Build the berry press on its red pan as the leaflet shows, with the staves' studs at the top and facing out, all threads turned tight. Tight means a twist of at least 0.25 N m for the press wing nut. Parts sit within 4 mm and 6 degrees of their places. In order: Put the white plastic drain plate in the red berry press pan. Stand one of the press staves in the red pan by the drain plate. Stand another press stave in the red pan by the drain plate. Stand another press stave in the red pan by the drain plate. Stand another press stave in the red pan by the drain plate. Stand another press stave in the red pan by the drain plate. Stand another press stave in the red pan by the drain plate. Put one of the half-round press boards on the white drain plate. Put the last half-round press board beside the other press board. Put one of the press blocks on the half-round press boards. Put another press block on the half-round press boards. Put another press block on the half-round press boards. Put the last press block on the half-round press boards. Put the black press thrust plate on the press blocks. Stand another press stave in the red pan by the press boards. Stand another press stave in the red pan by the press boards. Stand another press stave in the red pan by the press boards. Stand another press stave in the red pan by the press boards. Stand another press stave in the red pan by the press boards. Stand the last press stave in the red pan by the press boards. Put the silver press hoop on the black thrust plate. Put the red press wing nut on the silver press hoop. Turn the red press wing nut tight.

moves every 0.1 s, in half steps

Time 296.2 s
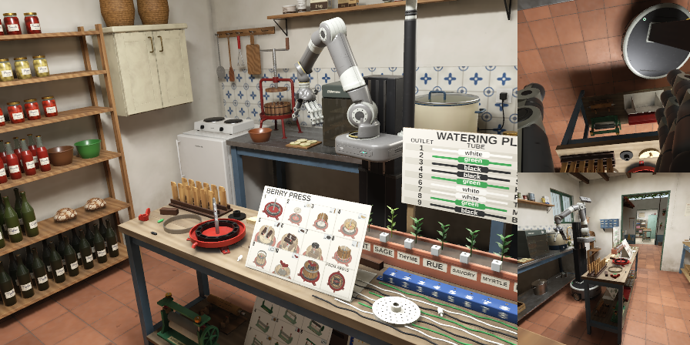C517 R560615847500600500561500420152t500408676i530590678m500590678r470590678e585501763

hold
E510500
E534500
E566500
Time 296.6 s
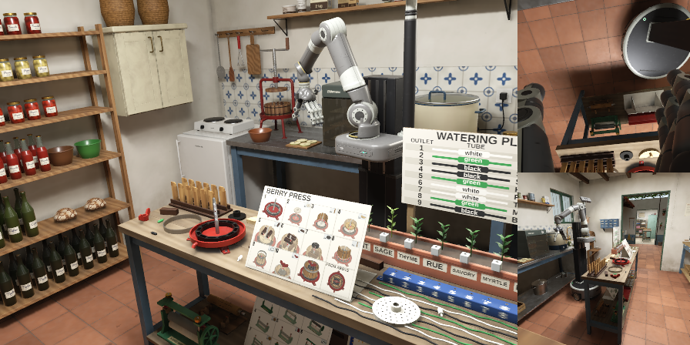C517 R560615847500600500561500420152t500408676i530590678m500590678r470590678e585501763

E597500
E618499
E624499
E613499
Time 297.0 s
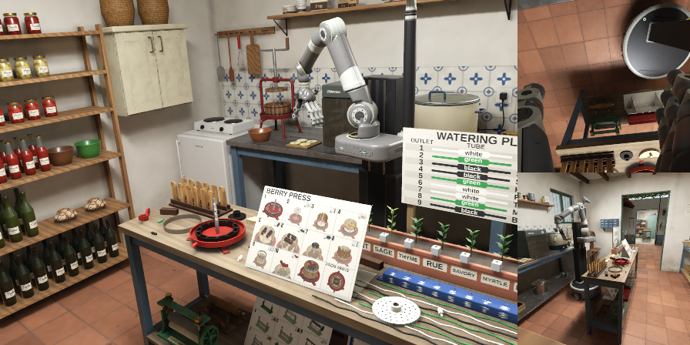C517 R560615847500600500561500420152t500408676i530590678m500590678r470590678e585501763

E586500
E551500
hold
hold
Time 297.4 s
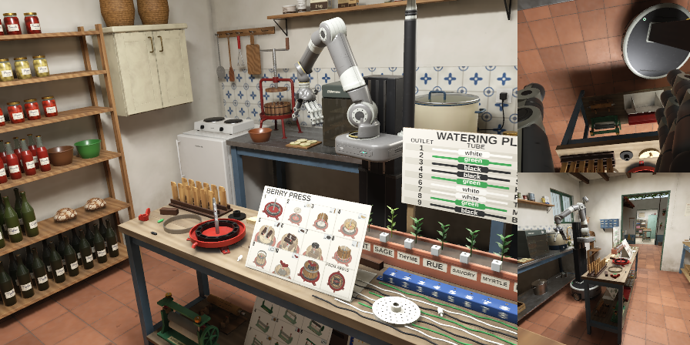C517 R560615847500600500561500420152t500408676i530590678m500590678r470590678e585501763

hold
hold
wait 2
R498500486500482500500
R496502470500462500500
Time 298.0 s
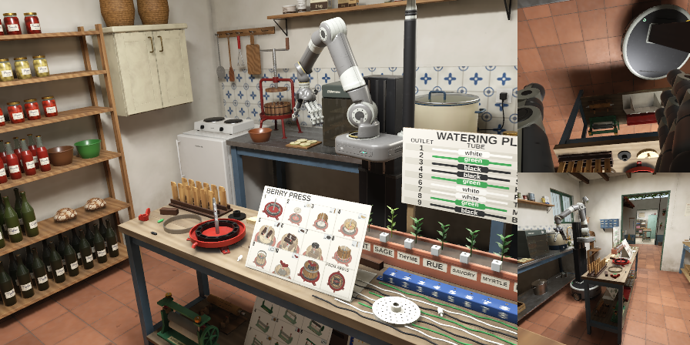C517 R560615846500600500565500424152t500408676i530590678m500590678r470590678e586501762

R493502452500442500500
R490504441500426500500
R490504434500420500500
R490504432500418500500
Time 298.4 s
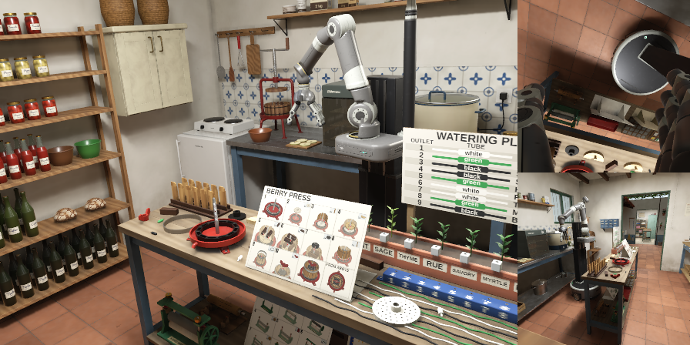C517 R558616834500600500595500468152t500408676i530590678m500590678r470590678e595498756

R490504432500416500500
R490504432499418498500
R490502432498418499500
R490502434498418501500
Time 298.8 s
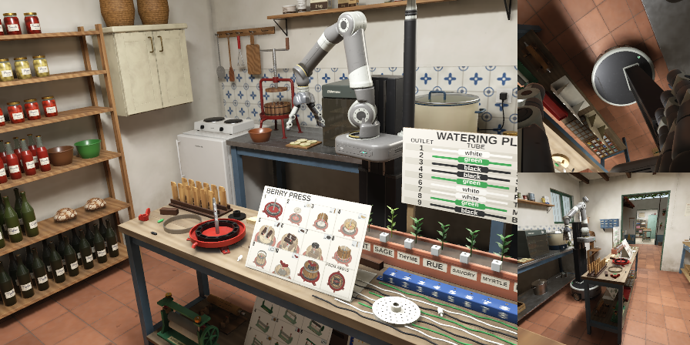C517 R555617819500600501595500532152t500408676i530590678m500590678r470590678e605496751

R490504434498418501500
R490504434500418500500
R488504433500418500500
R488504433498418499500
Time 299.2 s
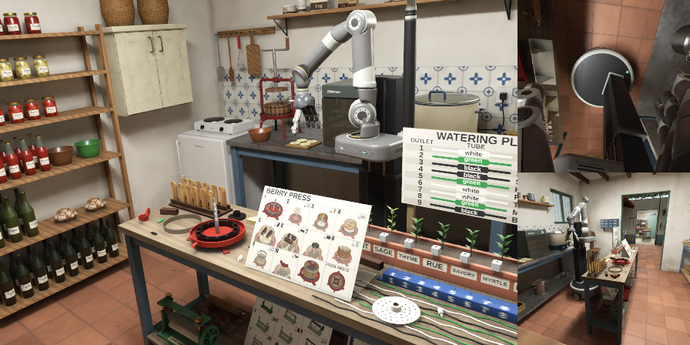C517 R553618804500600501556499583152t500408676i530590678m500590678r470590678e615495747

R490504434498418499500
R490504434498418501500
R490504434498418501500
R490504434500418500500
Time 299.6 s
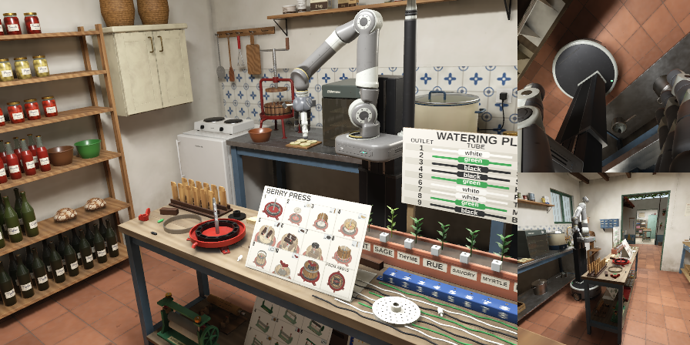C517 R551618791500600500503500600152t500408676i530590678m500590678r470590678e622495746

R490504434500418500500
R490502432498418499500
R490504432498418499500
R488504435498418501500
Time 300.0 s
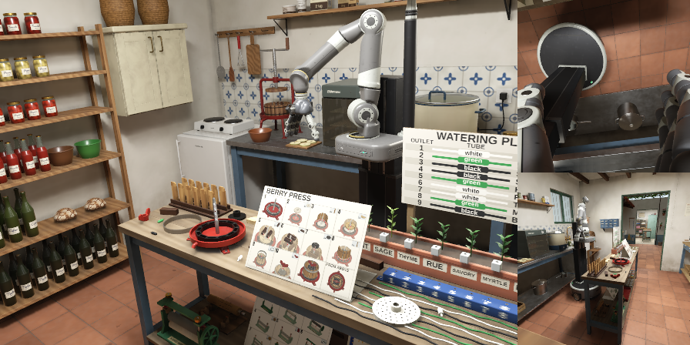C517 R548619774500600501435500576152t500408676i530590678m500590678r470590678e626496747

R490504434498418501500
R490504434498418501500
R490504432498418499500
R490504432498418499500
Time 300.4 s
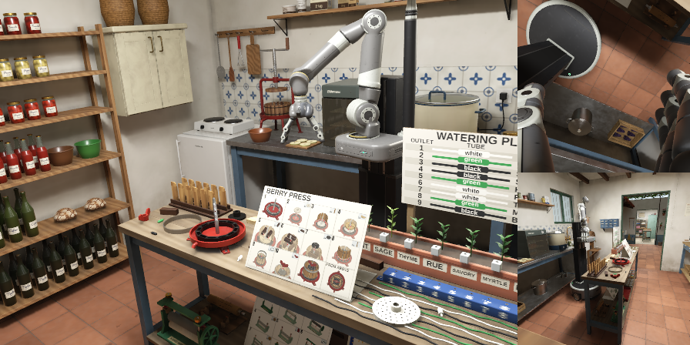C517 R546620759500600500402500521152t500408676i530590678m500590678r470590678e627496749

R488504435498418501500
R490504434498418501500
R490504434498418501500
R488504435498416501500
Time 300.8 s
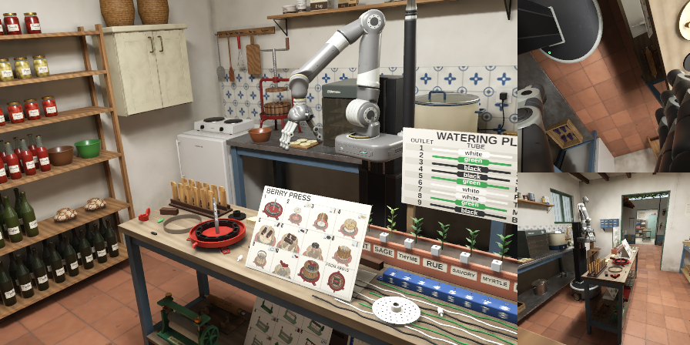C517 R544621746500600500406500465152t500408676i530590678m500590678r470590678e625496750

R488504435500418500500
R488504433500418500500
R490504432498418501500
R490502434498418499500
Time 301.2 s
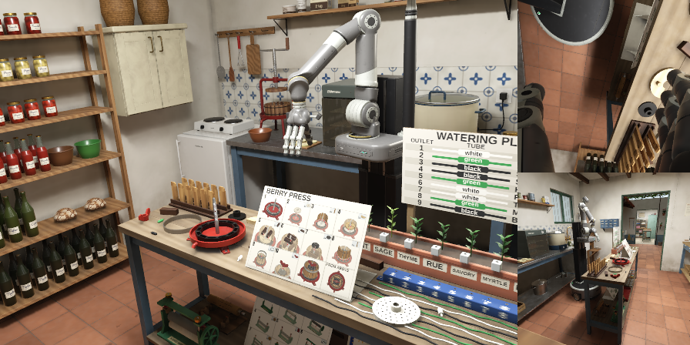C517 R541622729500600501454501411152t500408676i530590678m500590678r470590678e619495749

R488502435498418501500
R488504433498418501500
R488504433498416501500
R490504434498418501500
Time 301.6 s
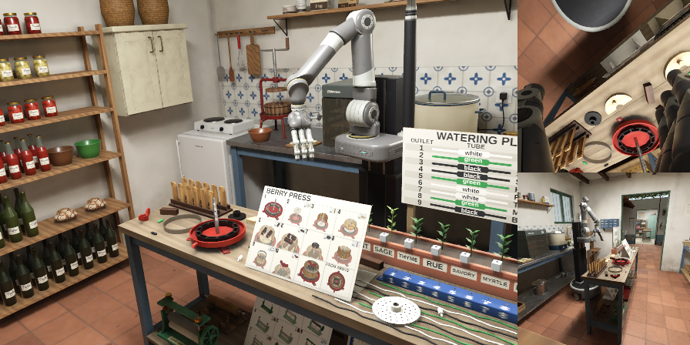C517 R538623714500600501518501402152t500408676i530590678m500590678r470590678e612495745

R491504436498420501500
R492504440500424500500
R491502453500442500500
R494502469498462499500
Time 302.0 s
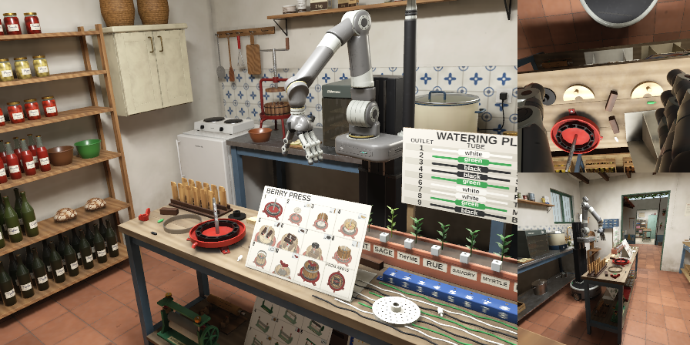C517 R537624702500600501564501423152t500408676i530590678m500590678r470590678e606495739

R498500486498480499500
hold
hold
R500500500
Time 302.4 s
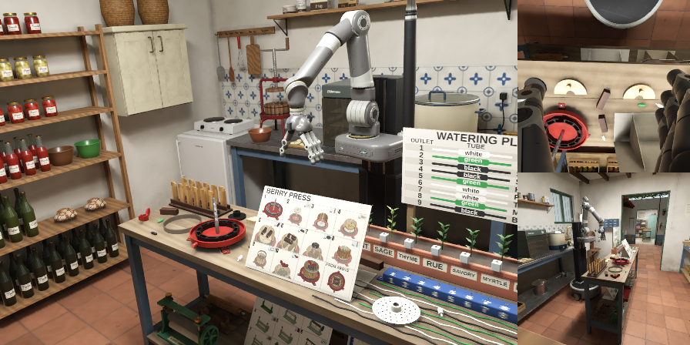C517 R536624699501600500574500432152t500408676i530590678m500590678r470590678e605495738

hold
B500500496
B500500488
B500500479
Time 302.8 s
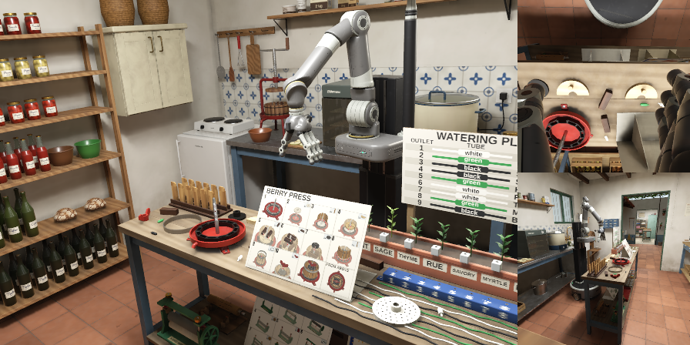C517 R535624701500600500572500430152t500408676i530590678m500590678r470590678e605495738

B500500471
B500500463
R499500503 B499500456
B499500450
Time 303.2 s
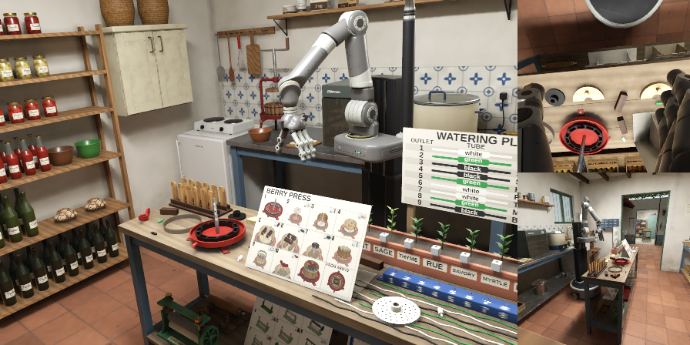C517 R530624711501600500564500423152t500408676i530590678m500590678r470590678e603495740

B500500443
B500500437
B500500433
B499500428
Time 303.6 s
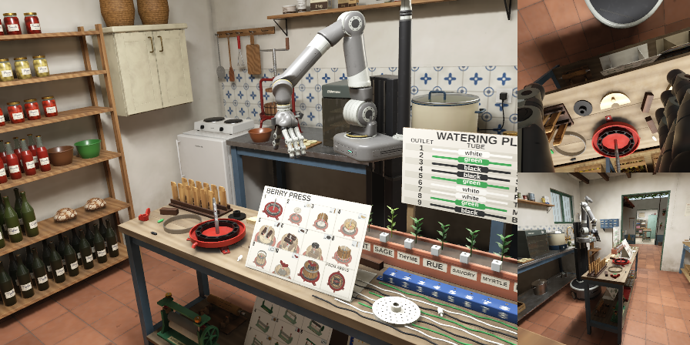C517 R524624733501600500546500411152t500408676i530590678m500590678r470590678e602495745

B499500425
B500500422
B500500420
B499500419
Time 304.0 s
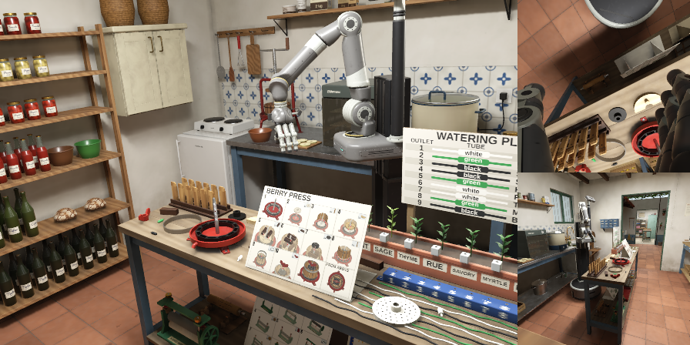C517 R522624758501600500523500403152t500408676i530590678m500590678r470590678e601495751

B499500420
B500500421
B500500422
B499500425
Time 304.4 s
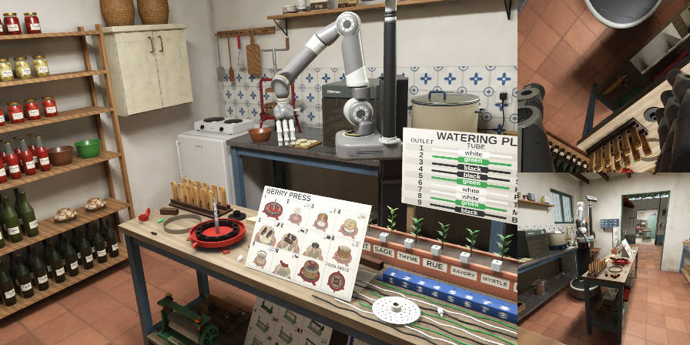C517 R527624783501600500499500400152t500408676i530590678m500590678r470590678e602495757

B499500429
B500500433
B500500437
B500500443
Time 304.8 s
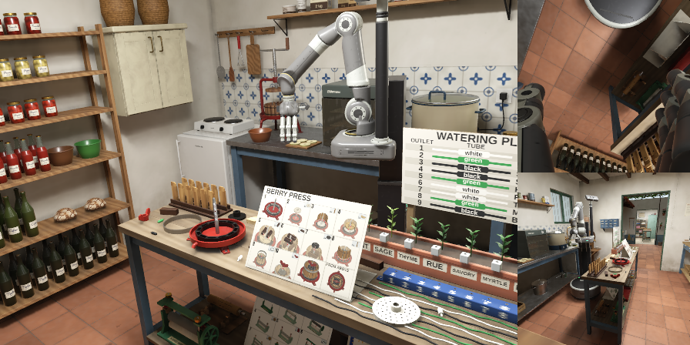C517 R536624802500600499478500402152t500408676i530590678m500590678r470590678e604495762

B499500450
B499500457
B500500464
B500500472
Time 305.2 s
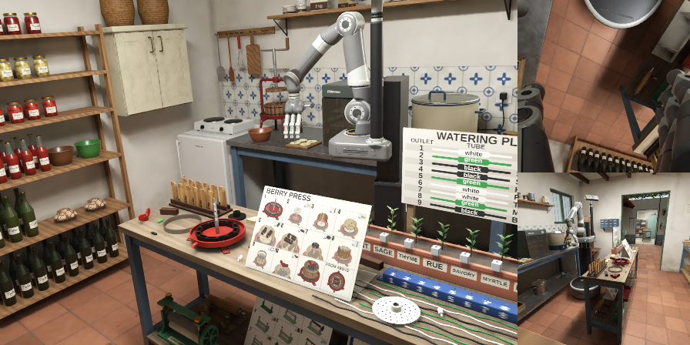C517 R544624813500600499466500406152t500408676i530590678m500590678r470590678e606495765

B500500480
R500500498 B500500489
R498500498 B501500496
B504500499
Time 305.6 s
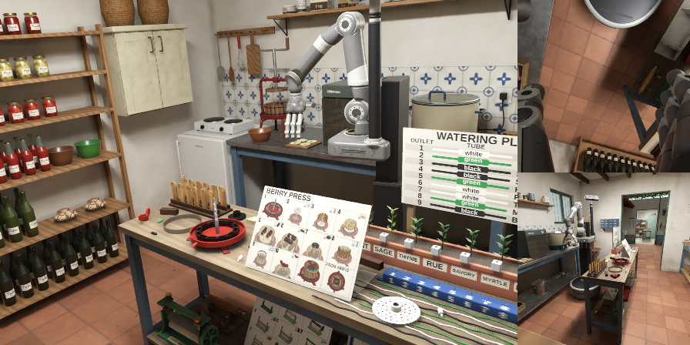C517 R545624816500600500463500407152t500408676i530590678m500590678r470590678e606495765

B509500498
B516500497
B522500495
B528500494
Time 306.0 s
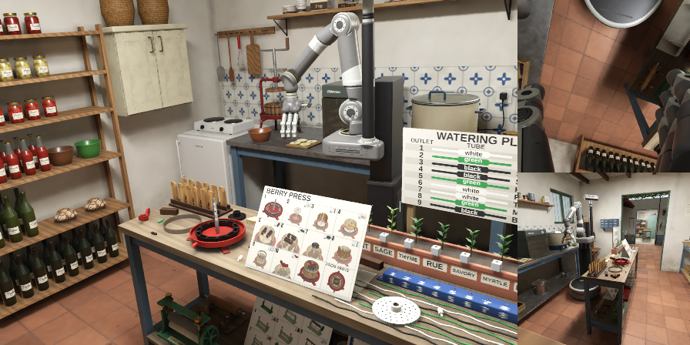C517 R540624820500600500463500407152t500408676i530590678m500590678r470590678e601495769

R500500500 B533500492
B539500491
B544500489
B548499488
